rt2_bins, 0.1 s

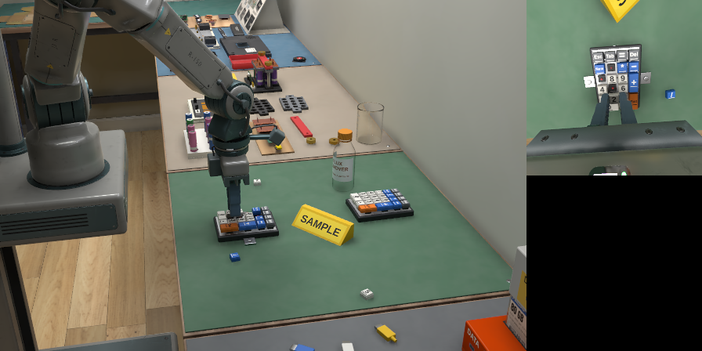R 380 -155 48, 0 0 -100, 2 -100 0, 16. Base. Camera 249 -1245 652, 15 88 -44, 98 -18 -2

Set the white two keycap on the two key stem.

0 127 128 127 128 128 126 229 128 128 128
